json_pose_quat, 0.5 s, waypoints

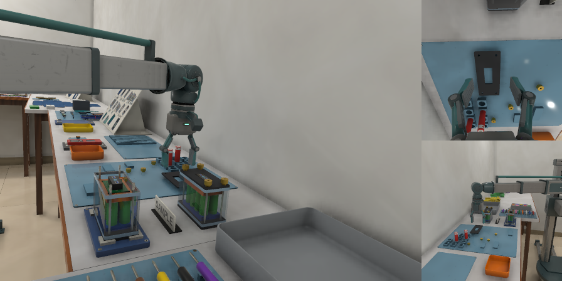R 399 -705 867, 0 1 -100, -2 100 1, 68. Base. Camera -307 -379 1086, 84 -50 -19, -50 -86 9
{"arm": {"position": [0.399, -0.705, 0.867], "rotation": [0.001, 0.008, -1.000, -0.003], "gripper": 0.068}, "base": [0.000, 0.000, 0.000]}

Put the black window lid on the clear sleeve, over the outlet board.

{"arm": {"position": [0.410, -0.713, 0.822], "rotation": [-0.001, -0.001, -1.000, -0.001]}}
